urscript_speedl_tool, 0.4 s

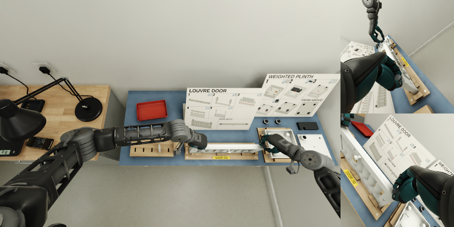R 482 762 141, 1 100 1, -38 -1 93, 14, tips 15 33 124, 24 62 125, 6 62 125, -10 43 56. L 133 763 143, 0 100 0, -100 0 8, 14, tips 15 -32 124, 24 -60 125, 6 -61 125, -10 -43 56. Base. Head 16 67. Camera 1733, 0 92 39, 100 0 0

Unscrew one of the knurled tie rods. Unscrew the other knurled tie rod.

speedl(in_tool([0.000, 0.003, 0.000, 0.01, 0.00, -1.00]), a=5) # right
rq_move(255) # right
set_thumb([-0.001, -0.009, 0.003]) # right
set_index([0.000, 0.000, 0.000]) # right
set_middle([0.001, 0.004, 0.000]) # right
set_ring([0.000, 0.000, 0.000]) # right
speedl(in_tool([0.001, -0.002, 0.000, 0.00, -0.01, -1.01]), a=5) # left
rq_move(255) # left
set_thumb([0.000, 0.000, 0.000]) # left
set_index([0.000, 0.000, 0.000]) # left
set_middle([0.000, 0.000, 0.000]) # left
set_ring([0.000, 0.000, 0.000]) # left
set_base([0.000, 0.000, 0.000])
set_head([0.00, 0.00])
